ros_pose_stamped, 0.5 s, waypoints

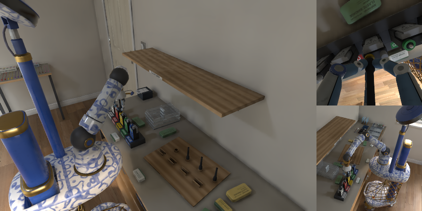R 391 395 171, -3 0 -100, -80 -60 2, 13, tips 0 -12 147, 13 8 146, -14 8 146. Base. Camera -4 -787 915, 44 73 -51, 85 -53 -2
pose: {position: {x: 0.3914, y: 0.3946, z: 0.1712}, orientation: {x: 0.893, y: -0.450, z: -0.014, w: 0.007}}
gripper: {position: 0.0128}
thumb: {thumb_x: 0.0000, thumb_y: -0.0119, thumb_z: 0.1466}
index: {index_x: 0.0127, index_y: 0.0077, index_z: 0.1460}
middle: {middle_x: -0.0140, middle_y: 0.0084, middle_z: 0.1462}
base: {forward: 0.0000, left: 0.0000, turn_left: 0.000}

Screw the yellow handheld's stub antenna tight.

pose: {position: {x: 0.3901, y: 0.3908, z: 0.1708}, orientation: {x: 0.493, y: -0.870, z: -0.015, w: -0.003}}
gripper: {position: 0.0000}
thumb: {thumb_x: 0.0000, thumb_y: 0.0010, thumb_z: 0.1403}
index: {index_x: -0.0023, index_y: -0.0012, index_z: 0.1370}
middle: {middle_x: 0.0021, middle_y: -0.0015, middle_z: 0.1367}
base: {forward: -0.0001, left: -0.0001, turn_left: 0.000}
